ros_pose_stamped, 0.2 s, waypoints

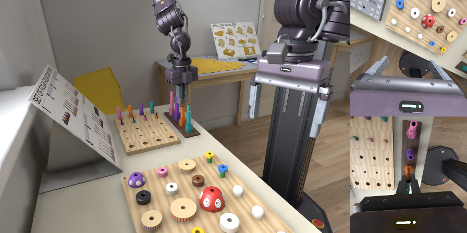R 288 -272 829, 0 0 -100, -98 21 0, 11. L 420 143 927, 0 0 -100, 0 -100 0, 110. Camera 856 304 1133, -61 -67 -42, -73 69 -3
right_pose: {position: {x: 0.2880, y: -0.2723, z: 0.8285}, orientation: {x: 0.629, y: -0.778, z: -0.001, w: 0.001}}
right_gripper: {position: 0.0112}
left_pose: {position: {x: 0.4196, y: 0.1433, z: 0.9273}, orientation: {x: -1.000, y: 0.000, z: 0.001, w: 0.001}}
left_gripper: {position: 0.1100}

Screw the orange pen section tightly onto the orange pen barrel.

right_pose: {position: {x: 0.2879, y: -0.2725, z: 0.8258}, orientation: {x: 0.418, y: -0.908, z: -0.002, w: 0.001}}
right_gripper: {position: 0.0003}
left_pose: {position: {x: 0.4196, y: 0.1431, z: 0.9276}, orientation: {x: -1.000, y: -0.001, z: 0.001, w: 0.001}}
